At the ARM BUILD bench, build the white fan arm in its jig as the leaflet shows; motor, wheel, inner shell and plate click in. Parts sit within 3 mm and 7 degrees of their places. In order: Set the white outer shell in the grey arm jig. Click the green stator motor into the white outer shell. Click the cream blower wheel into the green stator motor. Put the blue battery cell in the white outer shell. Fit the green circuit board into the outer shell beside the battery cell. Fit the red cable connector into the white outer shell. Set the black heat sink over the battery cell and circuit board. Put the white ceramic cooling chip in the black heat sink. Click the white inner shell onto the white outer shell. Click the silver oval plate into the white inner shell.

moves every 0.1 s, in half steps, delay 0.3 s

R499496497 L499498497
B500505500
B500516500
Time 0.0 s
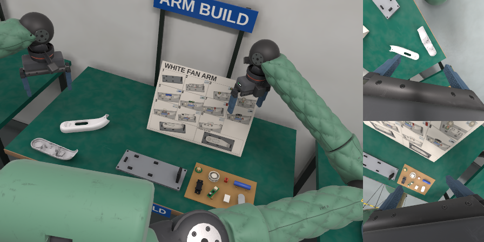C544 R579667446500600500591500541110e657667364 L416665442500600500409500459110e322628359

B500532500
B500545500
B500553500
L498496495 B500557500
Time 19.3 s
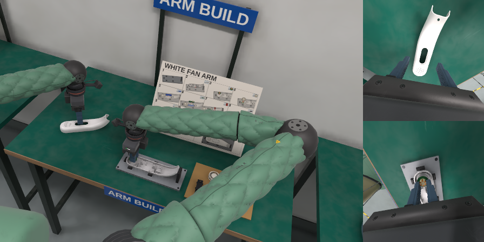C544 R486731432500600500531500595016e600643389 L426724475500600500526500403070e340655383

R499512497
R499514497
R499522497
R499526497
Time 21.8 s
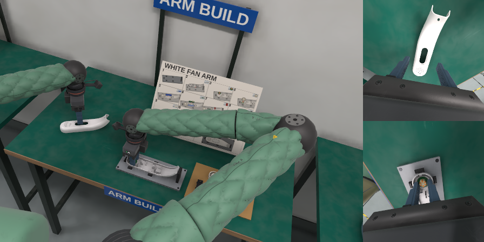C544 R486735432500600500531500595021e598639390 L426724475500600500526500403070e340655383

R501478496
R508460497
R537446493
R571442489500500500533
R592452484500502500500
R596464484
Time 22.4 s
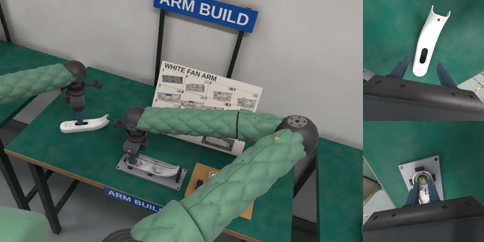C544 R488730432500600500531500595021e603642385 L426724475500600500526500403070e340655383

R600474485e548624409
R609478484499502497500e537620403
R620478482e533618393
R623480481501504498500e517614400
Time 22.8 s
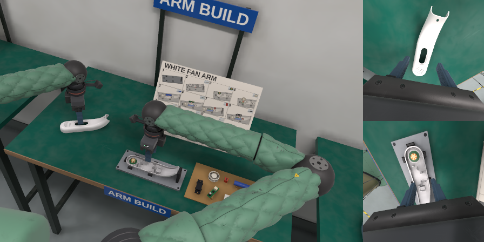C544 R506721430499600500532500595054e617670364 L427724475500600500526500403070e340655383

R616486483e509594411
R614492482499502497500e507576415
R618500483499502497500
R613508484
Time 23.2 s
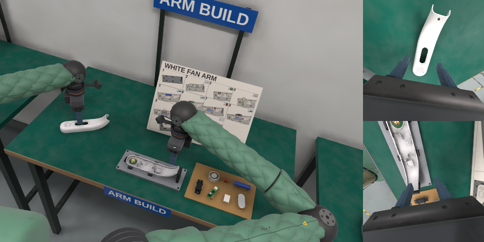C544 R530718427499600500534500594054e621695342 L426724475500600500526500403070e339655383

R600524485501502498500e505524427
R582538487e511496433
R553540490e508488456
R526532495
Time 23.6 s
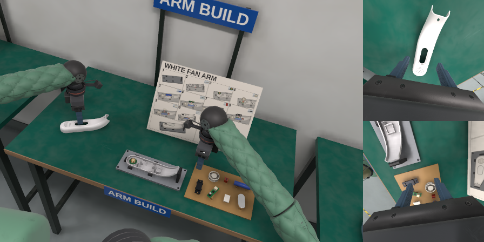C544 R554719423499600500535500594054e621707323 L426724475500600500526500403070e339656383

R509520499
R503514497
R500506496
hold
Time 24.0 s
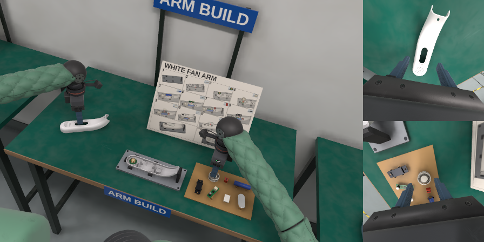C544 R563727422500600500535500594054e622707316 L426724475500600500526500403070e340656383

hold
hold
R498512499
R500526500498502499500
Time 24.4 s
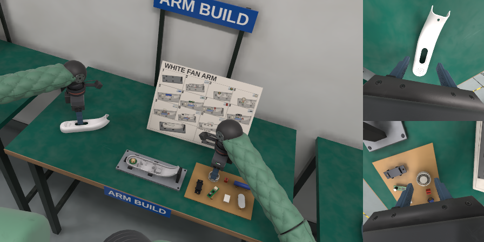C544 R564729422500600500535500594054e622708315 L426724475500600500526500403070e340655383

R501528498
R499520497500500500500
R499516497
R499508497
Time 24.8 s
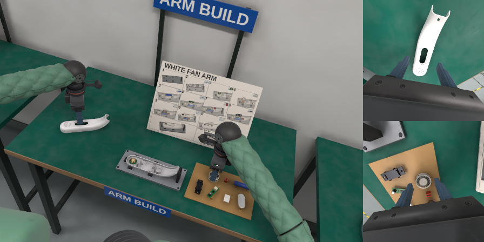C544 R564733422500600499536501593054e622708315 L426724475500600500526500403070e340655383

R499502497
hold
hold
R499496497500500500460
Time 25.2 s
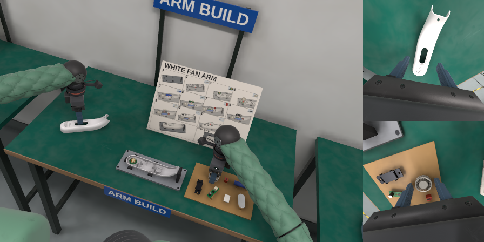C544 R564736422500600499536501593054e622709314 L426724475500600500526500403070e340655383

R499496497500500500460
R499496497502500501460
R499496497502500501460
R499492497500500500490
R498476499500500500490
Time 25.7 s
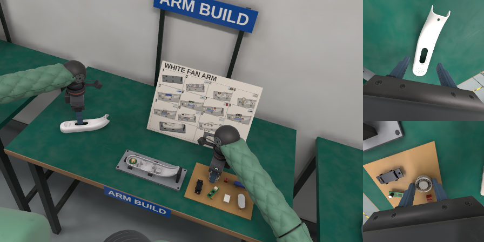C544 R564736422500600500536500593040e622709314 L426724475500600500526500403070e340655383

R492456499500500500490
R470436501e506472545
R443426504500498500500
R420432508
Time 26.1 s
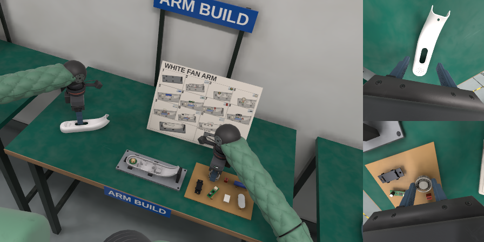C544 R563732422500600500536500593040e622708315 L426724475500600500526500403070e340655383

R407450509
R397464512500498500500
R395476511e496426595
R393482510499498502500e494414594
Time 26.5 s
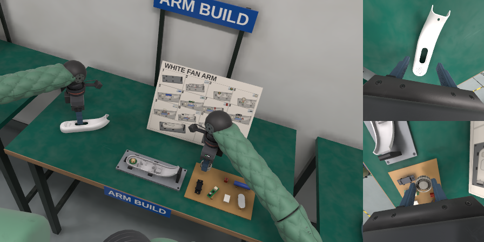C544 R548719424500600500535500594040e623700330 L426724475500600500526500403070e340656383

R391486509499498502500e488404598
R393492510
R393496510501498503500
R392500512501498503500
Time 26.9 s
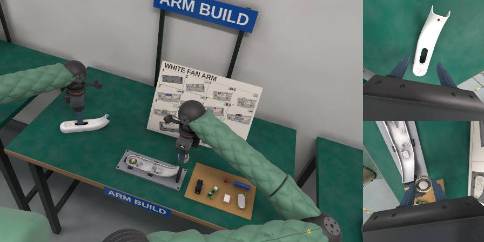C544 R526716427501600499534500594040e621683349 L426724475500600500526500403070e340655383

R392506512501498503500
R397518512499498502500
R399528510500498500500e431396602
R421538506e433426585
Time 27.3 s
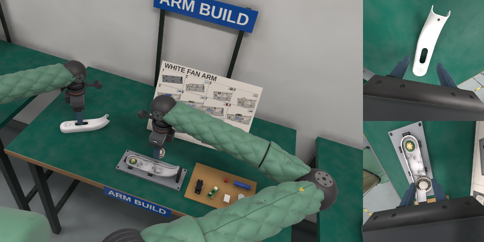C544 R503716430500600500533500595040e614660370 L426724475500600500526500403070e340655383

R447542503501498503500e447442559
R474536501
R487526499
R496516499
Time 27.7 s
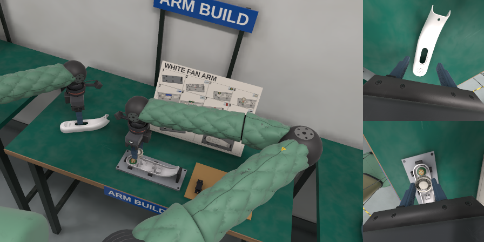C544 R487724432501600499531500595040e601643387 L426724475500600500526500403070e340655383

R498510499
hold
hold
hold
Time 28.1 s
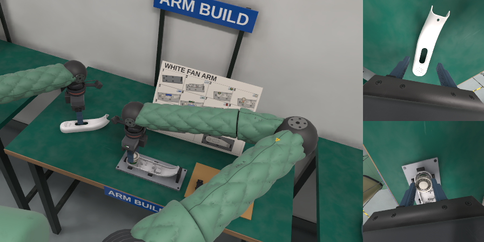C544 R485729433500600500531500595040e599641389 L426724475500600500526500403070e340655383

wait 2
R499500497499502497500
R499506497
R499512497
R500518496
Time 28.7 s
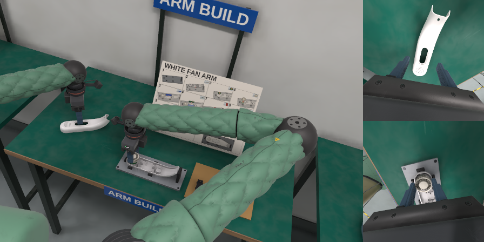C544 R485729433500600499531500595040e599641390 L426724475500600500526500403070e339655383

R500520496
R499518497e483486515
R499518497e478480517
R499526497e480484518
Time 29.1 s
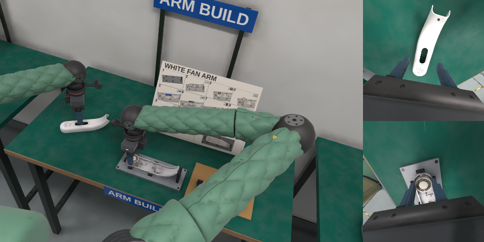C544 R485733432501600499532501595040e597640391 L426724475500600500526500403070e340655383

Re483490515
hold
R499514497
R499504497
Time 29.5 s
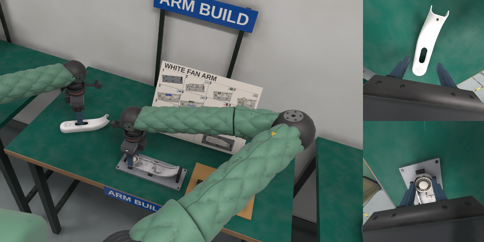C544 R485733432501600500532500595040e596636392 L426724475500600500526500403070e340655383

R499498497
R499494497
R499492497
hold
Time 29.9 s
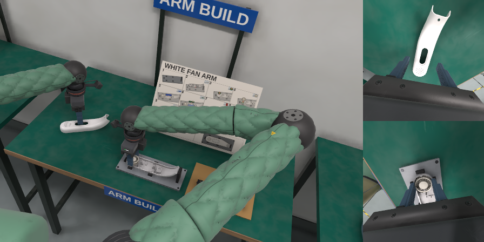C544 R485733432501600499532501595040e596637391 L426724475500600499526500403070e340656383

hold
hold
hold
R499500497
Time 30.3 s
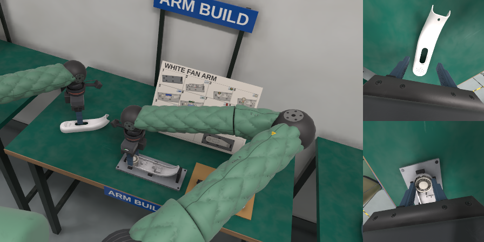C544 R485733432501600499532501595040e596637391 L426724475500600500526500403070e339655383

R499502497
hold
R501498498500500500510
hold
hold
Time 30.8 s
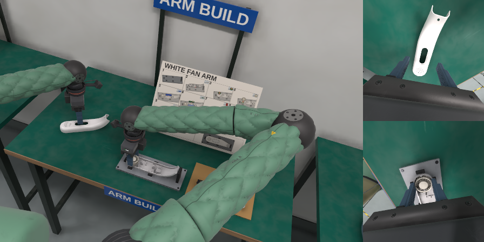C544 R485733432501600499532501595040e596636391 L426724475500600500526500403070e340655383

hold
R499494497
R500480496
R504462495
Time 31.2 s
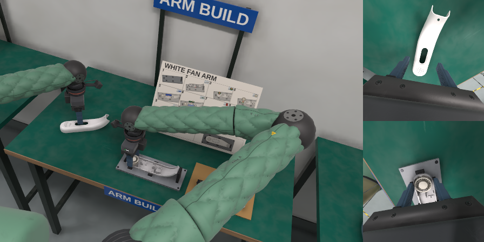C544 R485734433501600499532501595050e596637391 L426724475500600500526500403070e340655383

R529446492498500499500
R558442488497500501478
R582452482495500502500
R593466480
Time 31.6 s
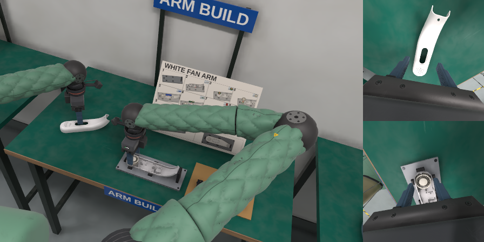C544 R487727432501600499532501595050e600638387 L426724475500600500526500403070e340655383

R595476481496500500500
R595484481494500500500e543626416
R600488481494500500500e531608415
R607492479494500500500e524602411
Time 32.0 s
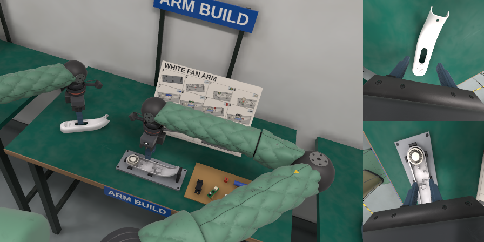C544 R506719429499600496532504595028e615665367 L426724475500600500526500403070e340655383

R607492477496500500500e517598410
R609494478496500500500
R609498478494500500500
R609500480494500500500
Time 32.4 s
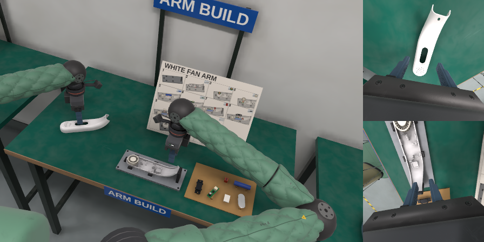C544 R527718425497600492531509595028e620690347 L426724475500600500526500403070e339655383

R609500480494500500500e503544432
R609500478494498500500e508514435
R609502478494500500500e515490433
R611506479494500500500e516478436
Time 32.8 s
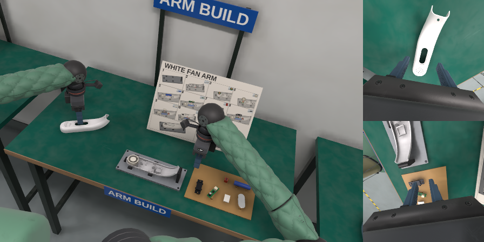C544 R550718421496599488531513594028e621705330 L426724475500600500526500403070e339656383

R611510479496500500500e515474439
R609516480496500500500e513476445
R597520482496500500500e507484460
R579526485496500500500
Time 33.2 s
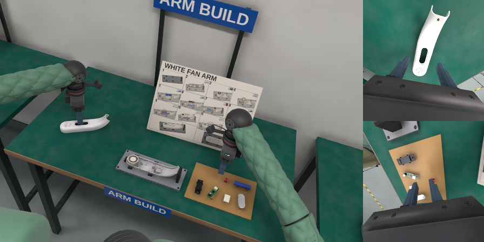C544 R573720417494598483531518594028e623704315 L426724475500600500526500403070e339655383

R551526490
R529522492
R513516494
R503510497
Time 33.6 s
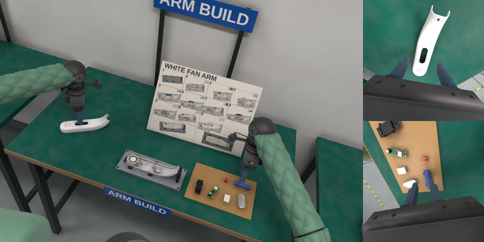C544 R590726414493598480530521593028e624704306 L426724475500600500526500403070e339656383

R501504498
hold
hold
R499500497
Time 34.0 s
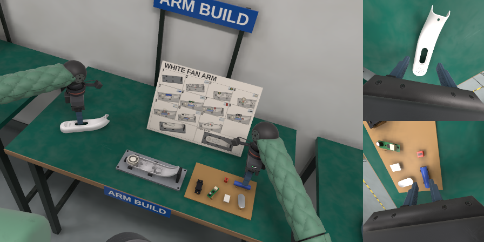C544 R591729413494598480530521593028e624704304 L426724475500600500526500403070e340656383

R499512497498500499500
R498526499
R498528499500498500500
R499522497
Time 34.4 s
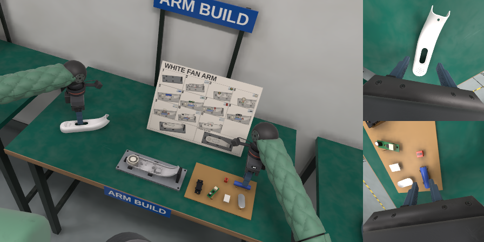C544 R592730413494598480531521593028e624704304 L426724475500600500526500403070e340656383

R499514497
R499508497
hold
hold
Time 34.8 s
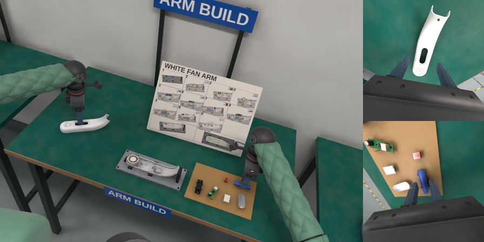C544 R591736414494598480530521593028e623705304 L426724475500600500526500403070e340656383

R499496497500500500472
hold
hold
hold
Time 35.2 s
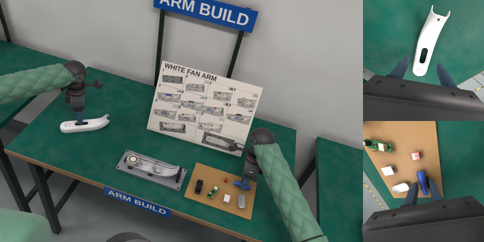C544 R591736414494598480530521593028e623705303 L426724475500600500526500403070e340656383

R499492497
R496478499
R490458498e505484521
R465442502
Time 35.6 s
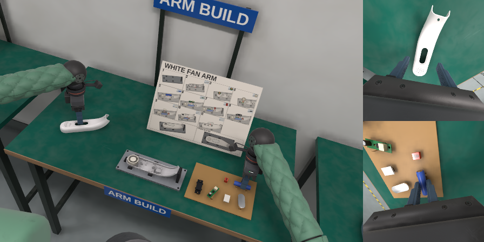C544 R591736414494598479530521593016e623705304 L426724475500600500526500403070e340656383

R434436505
R413446509
R402458509
R395466511e504468568
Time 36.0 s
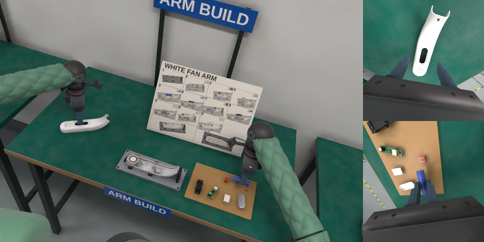C544 R584726414494598480530521593016e624703308 L426724475500600500526500403070e339656383

R395474511499502502500e503462570
R394480508e502458572
R391482509
R393484510
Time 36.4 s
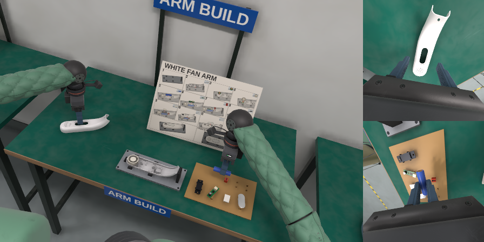C544 R563719417494598480530521593016e625698321 L426724475500600500526500403070e340655383

R391486511
R389490511
R391492509
R391498511
